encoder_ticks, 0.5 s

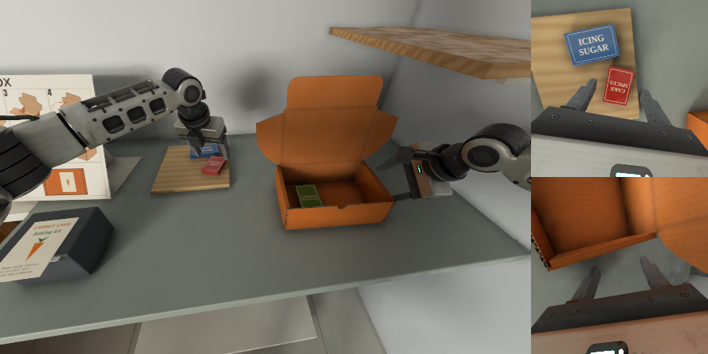R joints 70 63 -73 104 74 -57 -63, 535 -256 52, 51 28 -82, 81 16 56, 70. L joints 82 35 -77 75 72 -81 33, 603 209 64, 31 -3 -95, -11 -99 0, 78. Torso joints 344. Base. Head 6 40. Camera 125 8 392, 76 7 -64, 10 -100 0
2849,2769,1219,3231,2892,1400,1331,70,2984,2451,1172,2901,2868,1125,2418,78,344,0,0,2048,2112,2503

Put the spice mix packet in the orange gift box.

2847,2769,1218,3230,2891,1402,1331,70,2954,2450,1143,2893,2855,1178,2423,78,345,0,0,2048,2112,2503
